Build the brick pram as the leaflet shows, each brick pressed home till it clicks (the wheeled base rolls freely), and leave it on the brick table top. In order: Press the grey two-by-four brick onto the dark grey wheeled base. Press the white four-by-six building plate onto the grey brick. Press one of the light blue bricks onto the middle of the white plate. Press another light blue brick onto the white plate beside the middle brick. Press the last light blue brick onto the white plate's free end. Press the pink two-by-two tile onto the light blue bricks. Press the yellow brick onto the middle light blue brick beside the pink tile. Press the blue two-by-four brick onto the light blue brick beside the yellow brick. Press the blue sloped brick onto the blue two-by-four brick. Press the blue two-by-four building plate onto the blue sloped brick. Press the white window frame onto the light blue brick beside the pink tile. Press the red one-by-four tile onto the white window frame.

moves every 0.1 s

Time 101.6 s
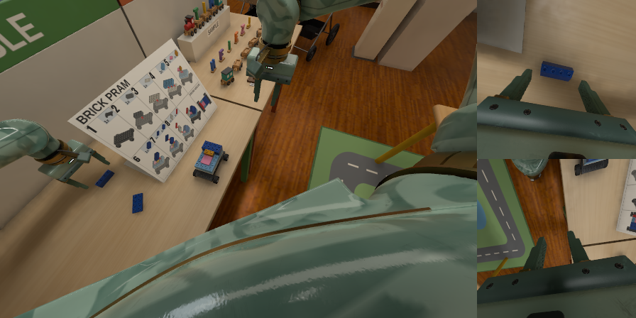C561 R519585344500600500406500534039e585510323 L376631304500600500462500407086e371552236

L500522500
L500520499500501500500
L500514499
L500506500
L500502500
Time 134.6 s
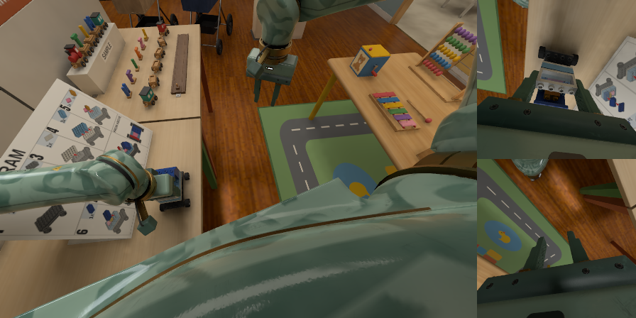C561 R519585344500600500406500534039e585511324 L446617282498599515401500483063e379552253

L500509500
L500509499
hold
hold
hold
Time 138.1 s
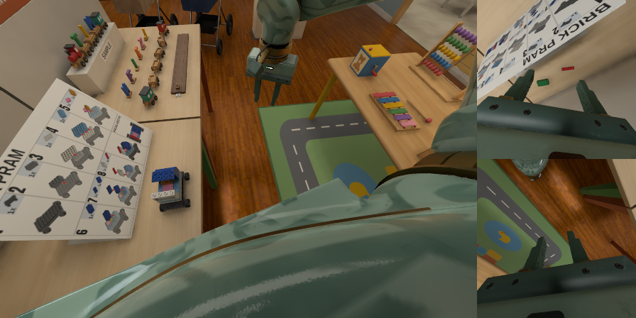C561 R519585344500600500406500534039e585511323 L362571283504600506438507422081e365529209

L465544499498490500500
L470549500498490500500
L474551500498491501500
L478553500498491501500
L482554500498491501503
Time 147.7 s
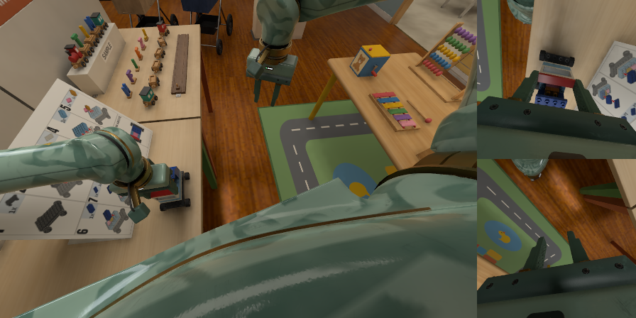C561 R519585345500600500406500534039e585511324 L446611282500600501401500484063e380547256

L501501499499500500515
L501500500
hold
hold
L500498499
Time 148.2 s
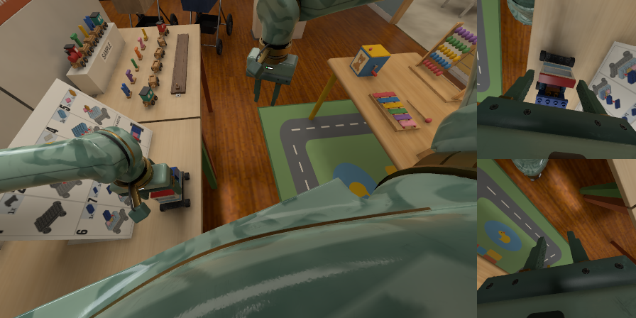C561 R519585344500600500406500534039e585511323 L447611282500600500401500484078e380547256

L500495499
L500490500
L500481500
L500474499e497483500
L500467499e498480500
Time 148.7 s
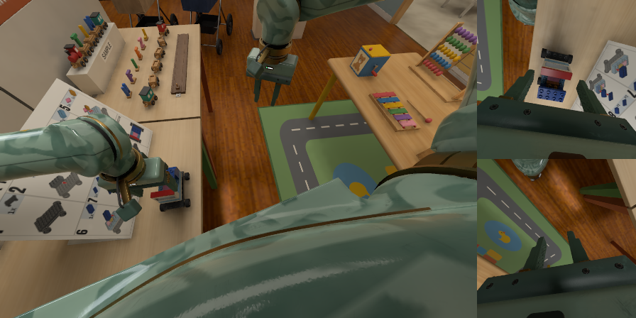C561 R519585344500600500406500534039e585511323 L447602282500600500401500484078e380541256

L500464500e500474501
L500464500
L501467499
L501475500
L500485500
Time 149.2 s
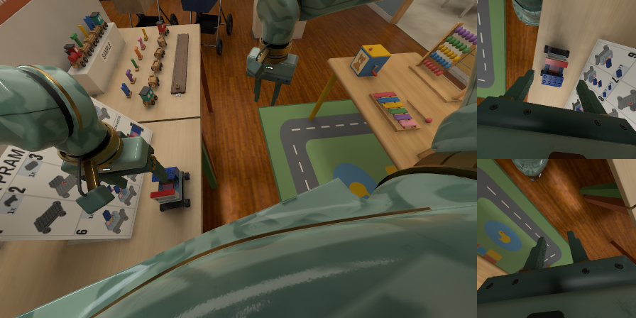C561 R519585344500600500406500534039e585511323 L447586282500600500401500484078e379528256

L500494500
L500498500
hold
hold
hold
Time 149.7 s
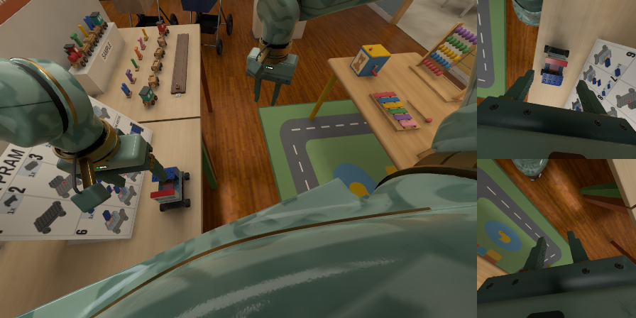C561 R519585344500600500406500534039e585511323 L447585282500600500401500484078e380526255

hold
hold
hold
hold
hold
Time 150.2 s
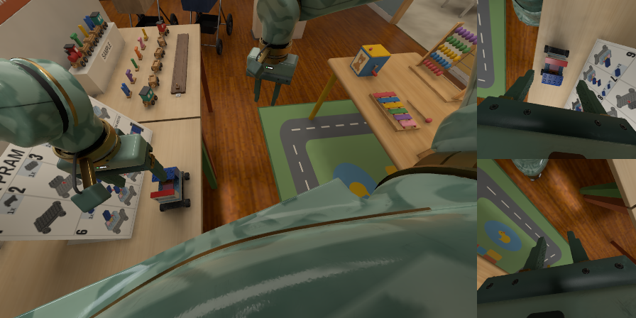C561 R519585344500600500406500534039e585511323 L447585282500600500401500484078e380526255

done
